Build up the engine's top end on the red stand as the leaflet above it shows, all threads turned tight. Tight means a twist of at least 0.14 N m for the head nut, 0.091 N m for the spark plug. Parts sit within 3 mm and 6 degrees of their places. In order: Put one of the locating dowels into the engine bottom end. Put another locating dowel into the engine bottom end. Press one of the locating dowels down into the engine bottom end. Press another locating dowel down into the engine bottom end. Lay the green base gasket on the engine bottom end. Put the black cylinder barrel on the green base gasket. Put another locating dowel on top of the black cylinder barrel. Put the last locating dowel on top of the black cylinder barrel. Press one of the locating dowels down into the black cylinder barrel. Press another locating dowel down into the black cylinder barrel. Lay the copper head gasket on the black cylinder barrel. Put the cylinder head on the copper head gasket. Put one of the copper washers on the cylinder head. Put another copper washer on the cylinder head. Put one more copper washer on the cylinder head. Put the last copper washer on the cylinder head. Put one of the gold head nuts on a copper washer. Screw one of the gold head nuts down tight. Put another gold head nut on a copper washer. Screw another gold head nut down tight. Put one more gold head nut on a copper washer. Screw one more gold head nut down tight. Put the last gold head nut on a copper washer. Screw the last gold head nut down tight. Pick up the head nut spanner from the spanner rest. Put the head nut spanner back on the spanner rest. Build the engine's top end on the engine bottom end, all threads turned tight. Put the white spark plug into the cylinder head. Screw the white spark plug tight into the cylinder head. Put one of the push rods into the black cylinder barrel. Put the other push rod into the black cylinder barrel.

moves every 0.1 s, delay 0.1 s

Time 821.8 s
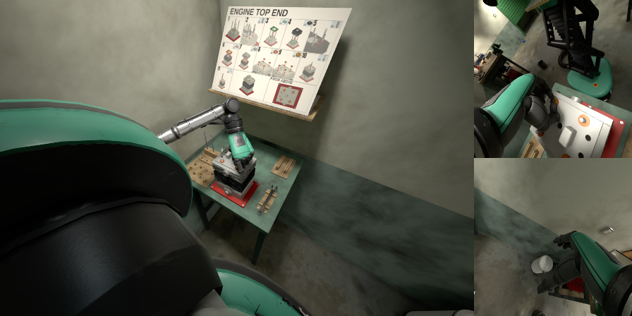C545 R644537223501600500568499573096t515488623i521606624m504606625r487607622l472604602e601550154 L498614348500600499464500593004t517467606i518440608m506456563r490458556l478458551e429572323 E543545

Li499496499
Li499496499m500501502r500501502l500501501
Lm500501506r500501504l500502504
Lt501500501i500499500l501503504
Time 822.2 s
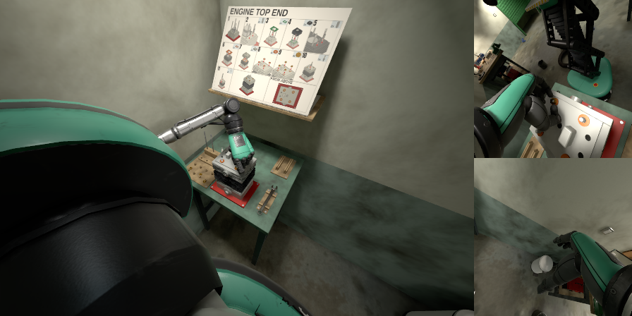C545 R644537223501600500568499573096t515488623i521606624m504606625r487607622l472604602e601550154 L498614348500600499464500593009t517471605i518436608m506456564r490459557l478459551e428572323 E543545

Lm500500506r500501506l501501505
Lm500500506
Lr500501504l500500503
Lr500500502
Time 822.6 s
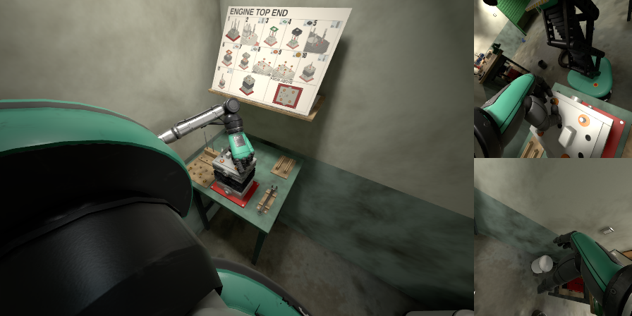C545 R644537223501600500568499573096t515488623i521606624m504606625r487607622l472604602e601550154 L498614348500600499464500593009t518471606i518435608m506457573r490460564l479460557e429572323 E543545

Lr500500502l500500502
L500500500500496500500
L500500500500489500500
L499500501500480500500
L499500501500471500500
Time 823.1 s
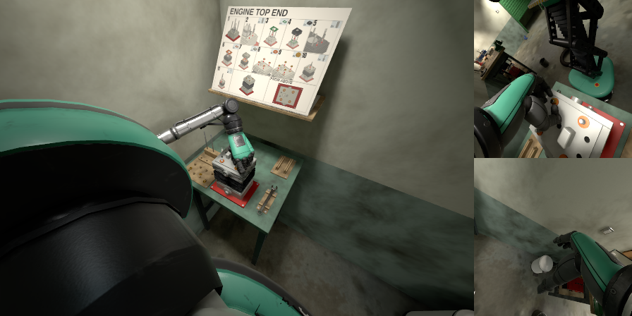C545 R644537223501600500568499573096t515488623i521606624m504606625r487607622l472604602e601550154 L498614348500600499458500591009t518471606i518435608m506457574r490460566l478460559e427572322 E543545

L499500500500465500500
L499499500500463500500
L499499500500467500500
L499499501500474500500
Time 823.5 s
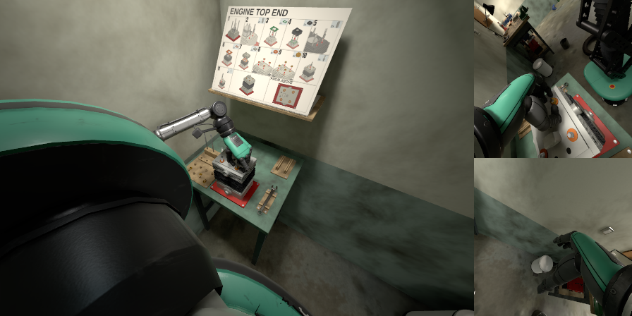C545 R644537223501600500568499573096t515488623i521606624m504606625r487607622l472604602e601550154 L498615348499600499422500563009t518471606i518435608m506457574r490460566l478460559e417570316 E543545

L500500501500484500500
L500500500500493500500
hold
L500500500
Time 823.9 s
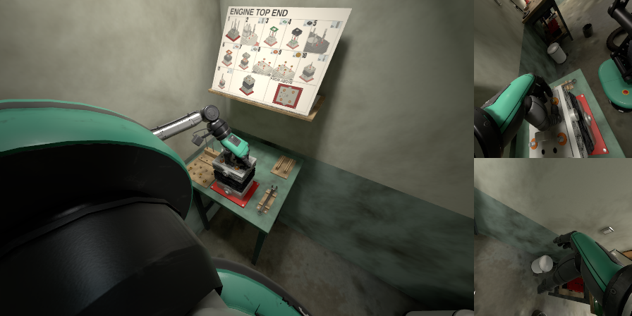C545 R644537223501600500568499573096t515488623i521606624m504606625r487607622l472604602e601550154 L498614348499600499409499540009t518471606i518435608m506457574r490460566l478460559e412570312 E543545

hold
Le501504498
Le506516493
L500500500e512527489
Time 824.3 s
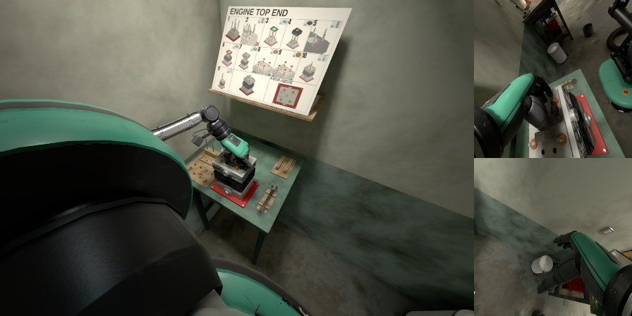C545 R644537223501600500568499573096t515488623i521606624m504606625r487607622l472604602e601550154 L498614348499600499409499541009t518471606i518435608m506457574r490460566l478460559e412570311 E543545

Le516530487
Le518529487
Le517524489
hold
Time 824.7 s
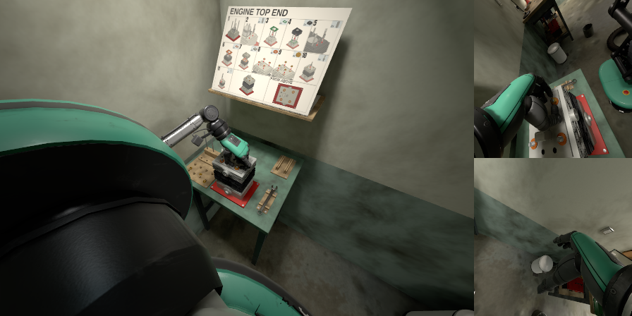C545 R644537223501600500568499573096t515488623i521606624m504606625r487607622l472604602e601550154 L498614348499600499409500540009t518471606i518435608m506457574r490460566l478460559e418581306 E543545

hold
hold
L500500500500489500500
L499500500500477500500
